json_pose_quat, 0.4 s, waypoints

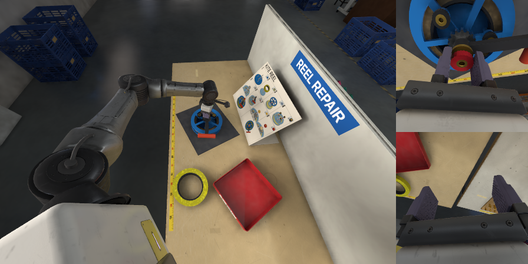R 400 -340 361, 0 0 -100, 0 -100 0, 94. L 538 401 119, 0 0 -100, -85 -53 0, 34. Head 52 60. Camera 200 53 742, 30 39 -87, 79 -61 0
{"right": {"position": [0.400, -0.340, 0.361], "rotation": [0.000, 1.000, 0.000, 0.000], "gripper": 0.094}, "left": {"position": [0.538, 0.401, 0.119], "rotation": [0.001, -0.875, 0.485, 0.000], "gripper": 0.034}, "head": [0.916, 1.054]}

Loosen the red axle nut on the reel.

{"right": {"rotation": [0.000, 1.000, 0.001, 0.000]}, "left": {"position": [0.538, 0.402, 0.118], "rotation": [0.001, -0.874, 0.485, -0.001], "gripper": 0.049}, "head": [0.913, 1.053]}
